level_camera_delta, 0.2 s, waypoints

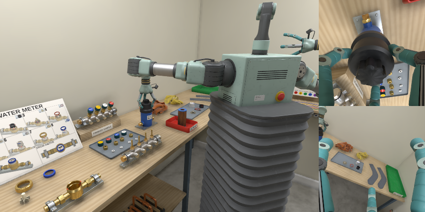R 776 33 1244, -82 7 57, 58 1 82, 142, tips 0 -82 147, 71 41 147, -71 41 147. L -88 422 1246, 1 100 0, 93 -1 -36, 69, tips 0 40 145, 31 -30 146, -42 -12 146. Base. Camera 575, 0 33 95, 100 0 0

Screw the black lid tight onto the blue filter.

R499499499500500500500 L498499499500504500485t500480495i476530488m538502489 B500500500
